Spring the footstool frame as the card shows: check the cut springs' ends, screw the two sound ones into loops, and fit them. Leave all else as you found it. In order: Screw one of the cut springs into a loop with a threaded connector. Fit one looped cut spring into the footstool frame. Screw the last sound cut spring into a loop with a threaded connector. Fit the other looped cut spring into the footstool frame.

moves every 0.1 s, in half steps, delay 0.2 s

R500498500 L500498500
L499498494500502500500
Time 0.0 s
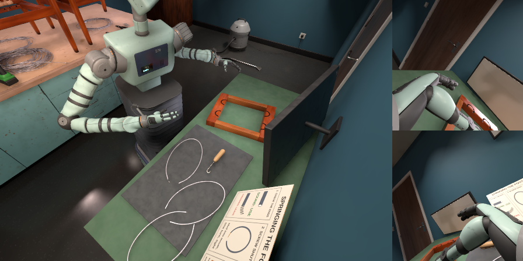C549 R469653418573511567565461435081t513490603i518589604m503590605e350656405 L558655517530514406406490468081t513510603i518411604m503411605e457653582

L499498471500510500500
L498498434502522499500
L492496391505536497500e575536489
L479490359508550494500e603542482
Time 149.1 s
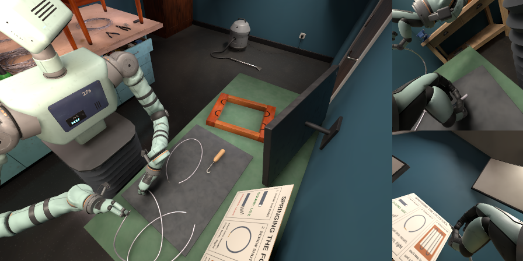C549 R446657299584545469540411479000t515532591i516543592m505536559e332654288 L445695339485599505537501593000t515469590i516457592m506463560e453669427

R507452506512502503500 L527440509499474514500i501505497
R507454506514502503500 L527442507497472514500t501494498i501506497
R506458508514502503500e527500492 L527442509495472513500t501493497i501506496m500500499
R506460508512502503500e529500493 L525444508493474513500i501507496
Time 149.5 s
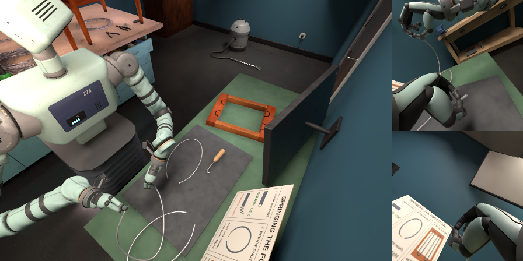C549 R447647300582550472541414469000t515532591i516543592m505536559e335654287 L451682340474597501517504598000t514469590i516457592m506463559e457667429

R508464508514502503500e530504497 L525446508491474512500t501492496i502508495
R508468508513502505500 L525448506489472510500t501491496m500500499
R508472510513502505500 L525450506490472508500t501491495i502509494e496504507
R508474510513502505500 L525452508490472508500t501490495i502510494e495504505
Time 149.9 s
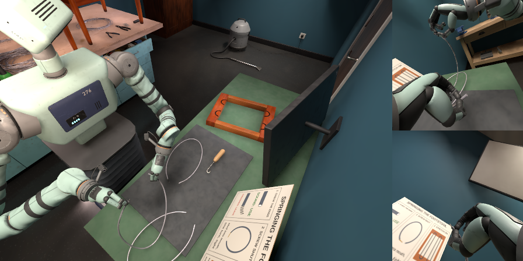C549 R449639302580555477543420459000t515532591i516543592m505536559e341654286 L457670341466593489495510599000t514469590i516457592m506463559e459666432

R508476508511502505500e533514510 L523452506488474507500i502510493m500500499e492504506
R510478511511500505500e533526526 L521454505486474507500t502489494i503511493m500500498
R509480514513500505500e536550562 L521458505485472504500t502488494i502512492
R509482513513500505500e539562592 L519458505485472503500t502488493
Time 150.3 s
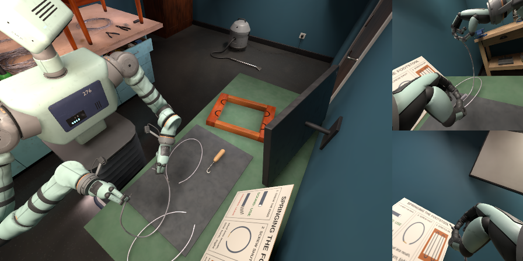C549 R452634304578560482546426451000t515532591i516543592m505536559e348657287 L463659342464590473474518595000t514468590i516457592m506463558e458667433

R508484510511502505500e539548586 L519460507485474503500t502487493i503513491
R507486512511502505500e540530563 L519464507484474500500t502486492i503513490
R509486513511500505500e542516541 L517464504484474498500i503514490m500500499
R510486511511500505500e541506524 L516464502484474498500t502485491i503514489
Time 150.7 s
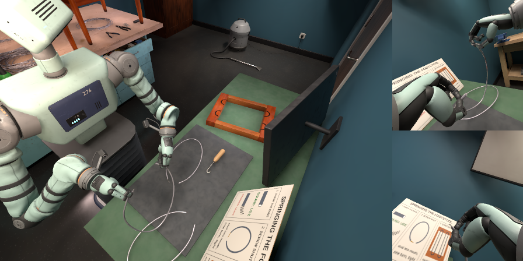C549 R454631306575565488549433444000t515532591i516543592m505536559e356668303 L468651342469584456454527584000t514468591i516457592m506463556e454669434

R508488510511500505500e539502518 L516466502482474498500m500499498e482508498
R508488510511500505500e537500515 L514466501483474496500t503484490i504515488e492504506
R509488513511500505500e535496509 L514468501483474494500i504516488e485506501
R509488513511498505500t501507496i501495498m500500499e533492502 L516468504483474494500t503483489i504516487e484506500
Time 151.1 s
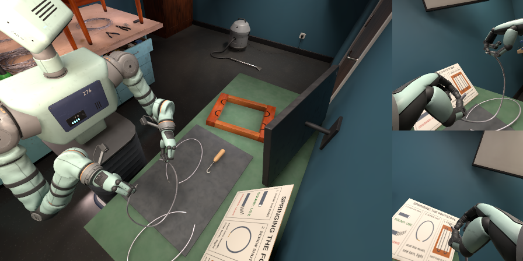C549 R456629309572569494552440439000t515532591i516543592m505536559e365670310 L472643342481578440439538569000t514468590i516457592m506463555e449671433

R508488510511498505500e531492499 L514470503483474494500t502487493i503513491m500500499e489504503
R506490510509498506500t501508495i501494497m500500498e531492499 L512472501483476494500t502488493i503512491e493504504
R506492508509498506500e530490497 L512474501482476491500e493504504
R507492506511496507500e526490494 L512476501482476488500t502486492i503513490e492504506
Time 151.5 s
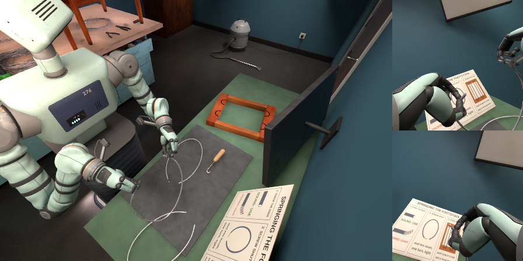C549 R458627311570572501555448435000t515532591i516543592m505536558e373669312 L476636342498570429429549550000t514468591i516457592m506462554e447672433

R507492506508496508500e524488494 L510478500484476488500t502488493i503512491e491502504
R505492505508496508500t501509495i502493496m500501499e522488493 L510480500484476488500e491502502
R503494503508496508500e521488491 L511484498485478484500e495502505
R504496501506496508500t501510494i502492495e517488488 L509486496486478482500t502487492i503513490e497502505
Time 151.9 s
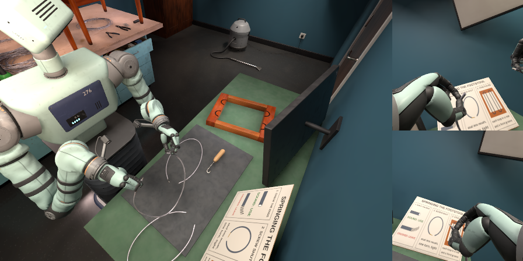C549 R460626313565575508559456433000t515532591i516543592m506536556e379666311 L480631342517560422426560530000t514468590i516457592m506462553e445672434

R504496501506494510500e515488487 L509486498484478480500t502488493i503512491e495502505
R504496501506494510500t501511493i502491494m500500499e516486485 L509488498487480478500e487504501
R504498499504494509500 L507490498489480477500e492502498
R504496499504496507500t501512492i502489493m500500498e512486482 L505492497491480477500e502500500
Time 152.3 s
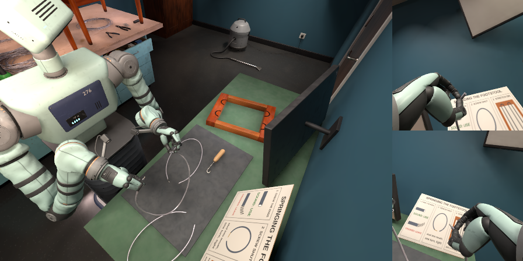C549 R461626313559579515565464433000t515532591i516543592m506537556e383664309 L483628341538547420432572511000t514468590i516457592m506462553e444673435

R504496499506496508500e511484478 L505490497492482475500e499502498
R504496499504496509500 L507490498492482475500e491504494
R503498497504496509500e513488489 L504492499492484473500
R502496499504496507500 L502494499494486472500e508498502
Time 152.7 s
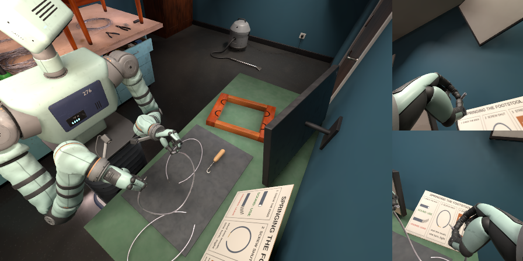C549 R462626313554582520569471434000t515532590i516543592m506537554e386661305 L486627340556534424445584497000t514468590i516457592m506462553e443673434

R504496499502496507500e509488488 L504494499494486472500
R504496499502496509500e509484482 L504492499494486472500
R505496497502496509500e508482477 L502494499497488470500
R505496497502496507500e506482477 L502496499497492470500
